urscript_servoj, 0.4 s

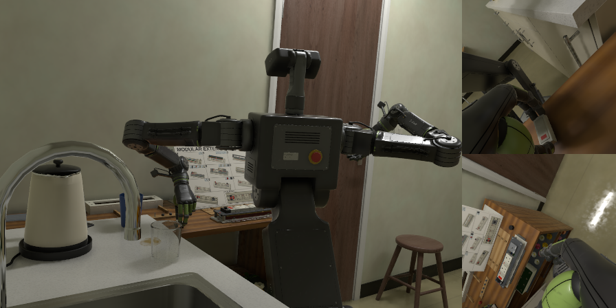R joints 96 125 -71 129 -45 79 -93, 238 -331 349, 14 95 -29, 50 -32 -81, 96, tips 15 -12 123, 21 106 124, 4 106 125, -13 107 122, -28 104 102. L joints 82 70 -113 112 104 -87 -133, 253 337 30, 0 0 -100, 99 15 0, 39, tips 15 -20 124, 24 -74 125, 7 -74 125, -10 -40 63, -21 -40 56. Torso joints 450. Base. Camera -1418 559 534, 96 -23 -14, -23 -97 6
servoj([1.6770, 2.1889, -1.2472, 2.2541, -0.7934, 1.3829, -1.6273]) # right
rq_move(0) # right
set_thumb([0.015, -0.012, 0.123]) # right
set_index([0.021, 0.106, 0.124]) # right
set_middle([0.004, 0.106, 0.125]) # right
set_ring([-0.013, 0.107, 0.122]) # right
set_little([-0.028, 0.104, 0.102]) # right
servoj([1.4310, 1.2179, -1.9717, 1.9460, 1.8205, -1.5182, -2.3287]) # left
rq_move(152) # left
set_thumb([0.015, -0.020, 0.124]) # left
set_index([0.024, -0.074, 0.125]) # left
set_middle([0.007, -0.074, 0.125]) # left
set_ring([-0.010, -0.040, 0.063]) # left
set_little([-0.021, -0.040, 0.056]) # left
set_torso([0.450])
set_base([0.000, 0.000, 0.0000])

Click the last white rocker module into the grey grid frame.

servoj([1.6765, 2.1867, -1.2460, 2.2521, -0.7932, 1.3836, -1.6263]) # right
servoj([1.5783, 1.2371, -1.9241, 2.0302, 1.9363, -1.6469, -2.2277]) # left
rq_move(191) # left
set_thumb([0.019, -0.057, 0.110]) # left
set_index([0.022, -0.052, 0.120]) # left
set_middle([0.005, -0.054, 0.118]) # left
set_ring([-0.010, -0.040, 0.059]) # left
set_little([-0.021, -0.041, 0.054]) # left
set_base([0.000, 0.000, -0.0004])
